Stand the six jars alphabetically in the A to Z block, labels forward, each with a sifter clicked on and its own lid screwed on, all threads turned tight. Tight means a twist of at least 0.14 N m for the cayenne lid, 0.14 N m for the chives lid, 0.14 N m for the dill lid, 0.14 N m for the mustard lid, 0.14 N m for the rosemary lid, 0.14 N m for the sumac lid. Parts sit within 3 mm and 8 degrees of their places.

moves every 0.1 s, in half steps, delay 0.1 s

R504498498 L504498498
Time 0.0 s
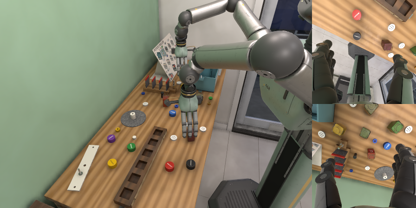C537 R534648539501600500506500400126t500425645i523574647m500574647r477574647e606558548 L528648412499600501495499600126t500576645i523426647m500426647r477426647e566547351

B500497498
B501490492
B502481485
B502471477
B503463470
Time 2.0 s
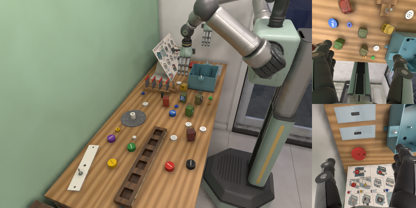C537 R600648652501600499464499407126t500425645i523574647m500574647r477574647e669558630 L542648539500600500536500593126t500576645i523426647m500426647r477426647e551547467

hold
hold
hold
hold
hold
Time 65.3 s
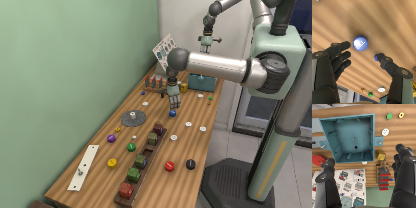C537 R584648587500600500464500407126t500425645i523574647m500574647r477574647e652548604 L521693512500600500473500596058t500538645i523463646m500463647r477463647e525588447

B501449501
B501455501
B500465500
B500478500
B500490500
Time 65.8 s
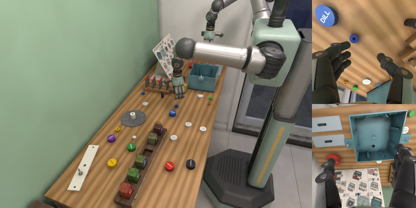C537 R592648607500600500464500407126t500425645i523574647m500574647r477574647e659547622 L528693533500600499472501596058t500538645i523463646m500463647r477463647e532588465

hold
hold
hold
hold
hold
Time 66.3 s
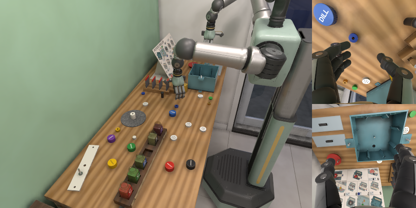C537 R592648607500600500464500407126t500425645i523574647m500574647r477574647e660548625 L528693532500600500472500596058t500538645i523463646m500463647r477463647e533588467

hold
hold
hold
L506486508500502500500
L514470527500506500500
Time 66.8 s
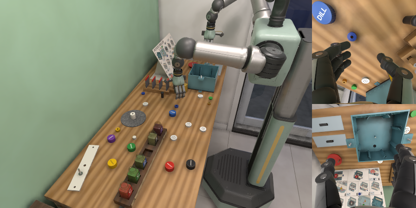C537 R592648607500600500464500407126t500425645i523574647m500574647r477574647e660547625 L529692534500600500473500596058t500538645i523463646m500463647r477463647e534587468

L524446553500514500500
L533432575500518500500
L539442590500522500500
L541462596500524500500
R501498497 L541482589500524500500
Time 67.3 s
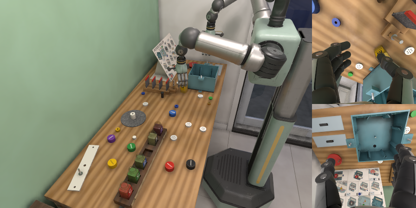C537 R592648608500600500464500407126t500425645i523574647m500574647r477574647e660548625 L538679555500600499490501600058t500538645i523463646m500463647r477463647e542580486

L536496580503520501500
L526510556503514501500
L516516532502508499500
L508512512502504499500
hold
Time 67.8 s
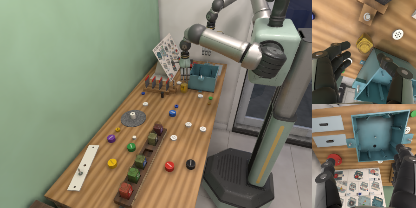C537 R592648608500600500464500407126t500425645i523574647m500574647r477574647e660547625 L544681569500600500502500600058t500538645i523463646m500463647r477463647e551583499

hold
L501498497
L502500499
L502516499
L501534497
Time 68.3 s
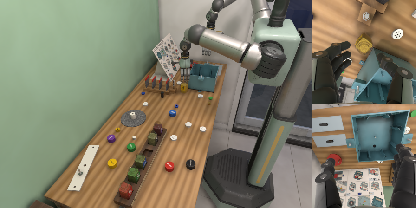C537 R592648608500600500464500407126t500425645i523574647m500574647r477574647e660547625 L544682569500600500502500600058t500538645i523463646m500463647r477463647e551584500

L501540497
L501538497
L503520496
L503504496500502500500
hold
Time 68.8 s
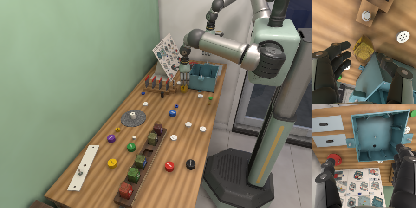C537 R592648608500600500464500407126t500425645i523574647m500574647r477574647e660547625 L544690569500600500503500600058t500538645i523463646m500463647r477463647e551589501

hold
Lt500498500i500501501m500502500r500502500
Lt500495500i500505501m500505500r500505500
Lt500491500i500509500m500509500r500509500
Lt500489500i500511500m500511500r500511500
Lt500488500i500512500m500512500r500512500
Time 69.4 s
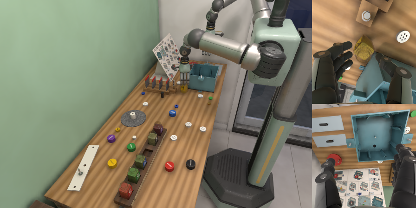C537 R592648608500600500464500407126t500425645i523574647m500574647r477574647e660547625 L544690569500600500503500600047t500533645i523468647m500469647r477469647e551589501

Lt500494500i500504500m500504500r500504500
Lt500496499i500502499m500502499r500502499
Lt500492497i500502499m500504498r500502499
Lt500488496i500505498m500507498r500505498
Lm500508498
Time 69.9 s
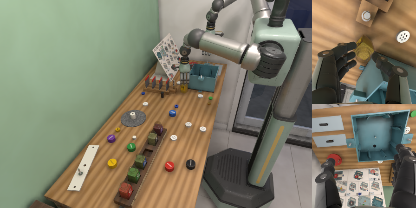C537 R592648608500600500464500407126t500425645i523574647m500574647r477574647e660547625 L544690569500600500503500600034t500525644i523477646m500473647r477478646e551589501

L502496495t500489497i500505499m500511498r500505499
L498482479501494502500
L494460458501486502500m500513497
L488424423500476500500i500502500m500515496r500503500
L482394393500468500500m500516496e454424395
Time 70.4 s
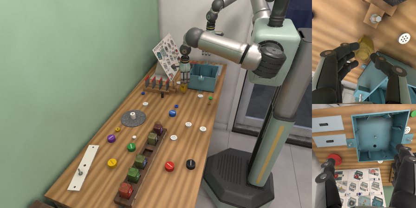C537 R592648608500600500464500407126t500425645i523574647m500574647r477574647e660547625 L542681560500600500493500600033t500523644i523482645m500472647r477482645e544583491

L479382378500462500500e467406382
L478386372499460498500e486398379
L476414373499460498500e493424380
L475444374499458498500t500490497i500501500e492460381
L470474374497458499500e497472387
